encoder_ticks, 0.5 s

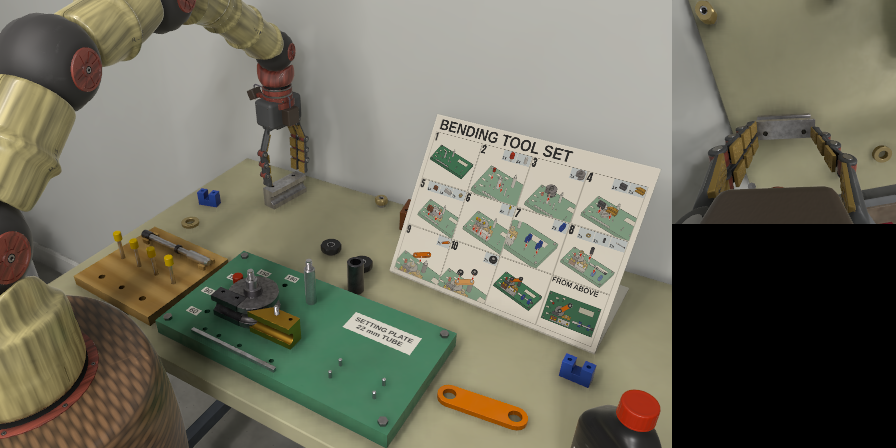R joints -30 53 19 52 0 56 113, 702 391 70, -1 0 -100, -99 -13 1, 85. Torso joints 274. Base. Camera -3 -655 754, 53 65 -55, 76 -65 -3
1705,2654,2263,2635,2049,2689,3331,85,274,0,0,2048

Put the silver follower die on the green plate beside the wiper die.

1704,2663,2266,2632,2050,2679,3333,114,274,0,0,2048
